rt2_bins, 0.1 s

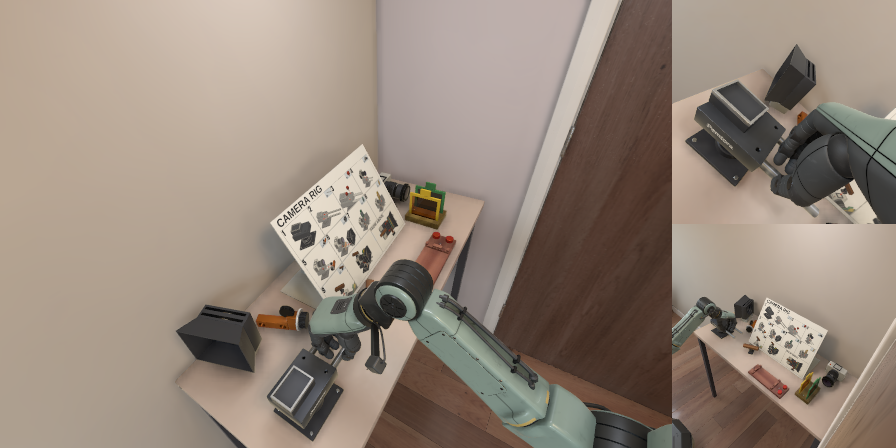R 635 306 94, 0 -1 -100, 80 60 0, 13, tips 17 40 149, 27 73 151, 5 71 150, -16 67 145. Base. Camera 312 419 704, 71 -32 -63, -47 -88 -10

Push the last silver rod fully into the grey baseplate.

0 130 124 133 128 128 126 208 129 129 129 128 126 129 128 129 129 128 129 128 128 128 128
